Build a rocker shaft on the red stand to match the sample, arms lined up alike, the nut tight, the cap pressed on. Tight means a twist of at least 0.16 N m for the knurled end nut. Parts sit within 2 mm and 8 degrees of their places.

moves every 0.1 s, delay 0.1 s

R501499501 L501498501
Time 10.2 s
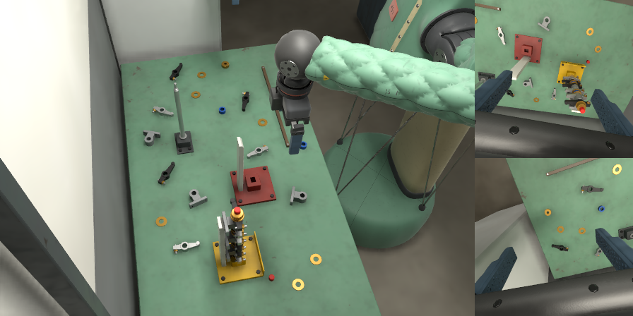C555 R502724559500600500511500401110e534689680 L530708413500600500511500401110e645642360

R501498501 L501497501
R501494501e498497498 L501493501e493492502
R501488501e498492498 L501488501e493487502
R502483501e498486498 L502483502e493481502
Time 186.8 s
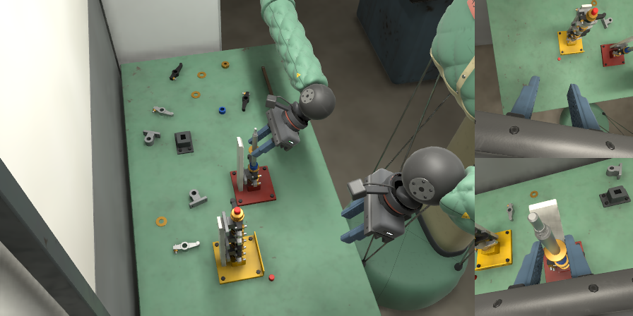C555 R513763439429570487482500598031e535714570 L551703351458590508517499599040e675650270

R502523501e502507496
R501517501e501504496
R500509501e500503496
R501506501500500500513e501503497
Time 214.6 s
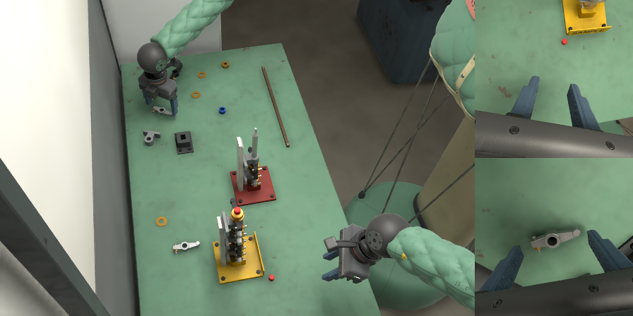C555 R443802512500600500588500453090e539705586 L553765357459591507517500599040e651654272

R502508501
R501508501
R501507500
R501505500
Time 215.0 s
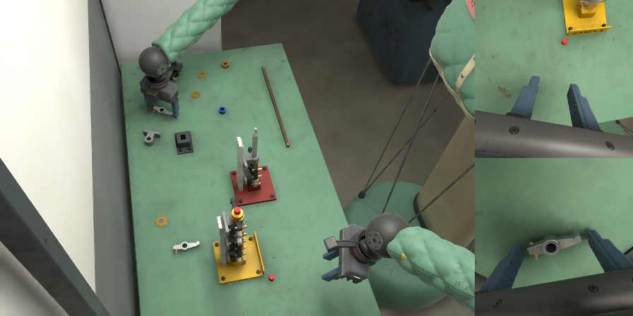C555 R443806512500600500589500454090e539708585 L553765357459591507517500599040e651654272

R501503501
hold
hold
R501499501500500500476
hold
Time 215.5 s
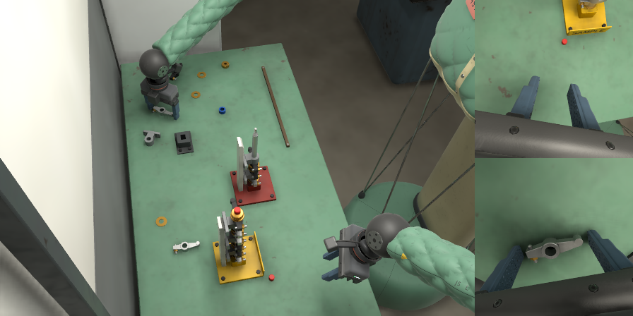C555 R443807512500600500589500454090e539708584 L553765357459591507517500599040e651654272

hold
hold
hold
hold
R501490501500500500492
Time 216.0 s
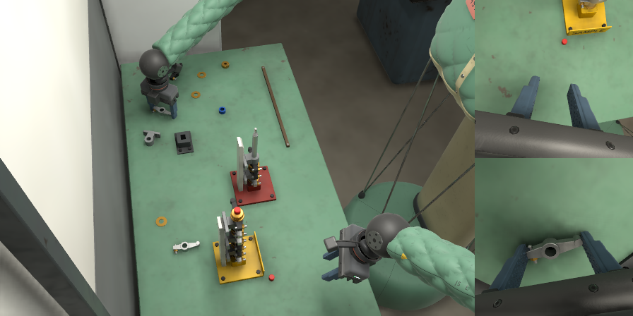C555 R443807512500600500589500454073e539708584 L553765357459591507517500599040e651654272

R501482500
R501476499500497500500
R504474494500493500500
R511469483500485500500e493488497
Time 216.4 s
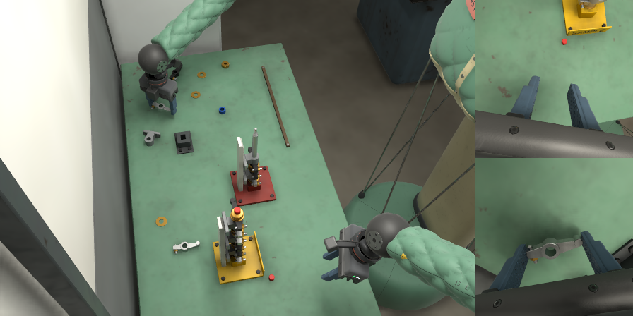C555 R444799511500600500591500458073e539705587 L553765357459591507517500599040e651654272

R519464471500478500500e491485496
R524462462500474500500e491487493
R529463458500472500500e490489490
R531464457500471500500e490490488
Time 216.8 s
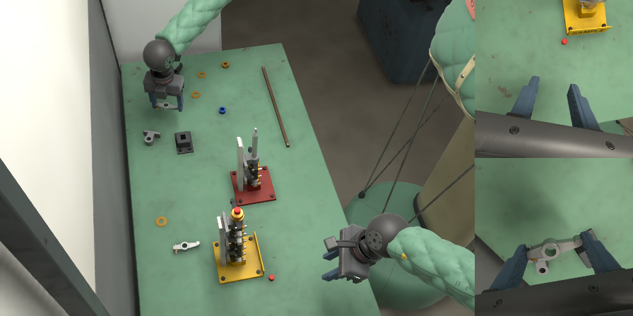C555 R451786498499600500599501486073e537700588 L553765357459591507517500599040e651654272

R532464457500470499500e489489486
R533465458500469499500e488489484
R534465458500468499500e488489483
R536465459500467500500e488489483
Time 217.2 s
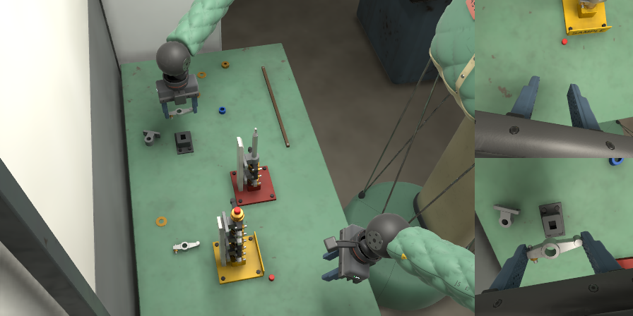C555 R466771478500600501594500535073e533693584 L553765357459591507517500599040e651654272

R536465460499467500500e488490481
R538466462499467499500e488490480
R539466463500467499500e487486479
R540467465500468500500
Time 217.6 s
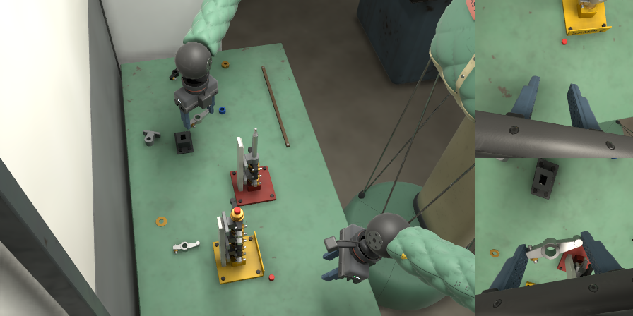C555 R481757462500600500567500574073e528687579 L553765357459591507517500599040e651654272

R541466466500468500500
R543466469500467499500
R544467471500467499500
R546469474500467499500
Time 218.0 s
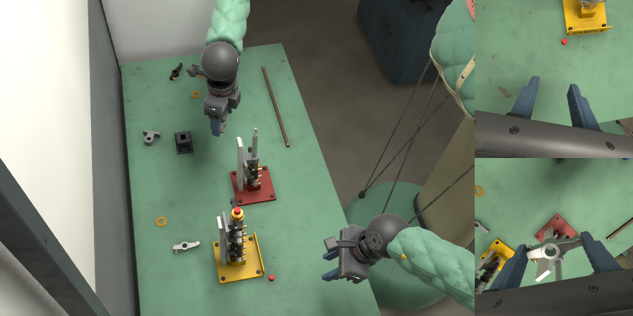C555 R498744448500600500525500597073e524681571 L553765357459591507517500599040e650654272

R545471478500469500500
R537479486500474500500
R526489493500481500500e496495491
R513497498499488499500e498498494
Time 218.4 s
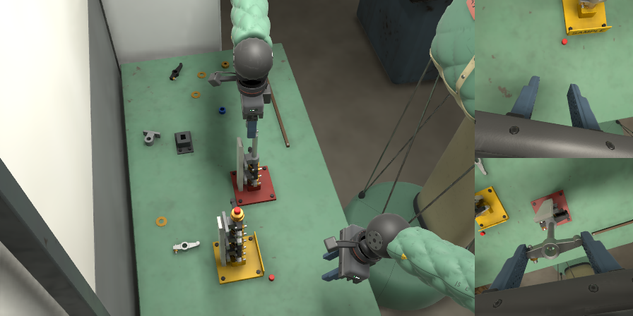C555 R513736440499600501488499599073e522677567 L553765357459591507517500599040e650654272

R505499500499494499500
hold
R501499501500499500500
hold
